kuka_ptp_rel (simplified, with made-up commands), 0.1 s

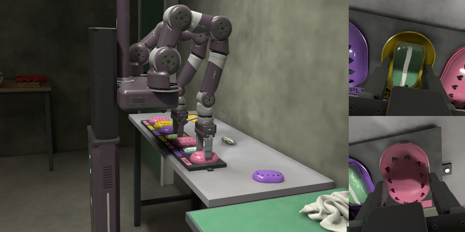R joints 4 17 72 106 0 -14 -4, 234 -202 52, 0 0 -100, -1 -100 0, 72. L joints -22 48 34 124 0 -27 22, 237 117 36, 0 0 -100, 0 -100 0, 55. Torso joints 801. Base. Camera -335 -1418 520, 33 92 -23, 94 -33 3

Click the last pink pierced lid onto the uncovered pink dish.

R: PTP_REL {A1 -0.10, A2 -0.02, A3 -0.18, A4 0.01, A5 -0.12, A6 0.30, A7 0.21}
R: GRIP(46.4)
L: PTP_REL {A1 0.02, A2 -1.88, A3 -0.55, A4 1.49, A5 -0.02, A6 0.96, A7 0.00}
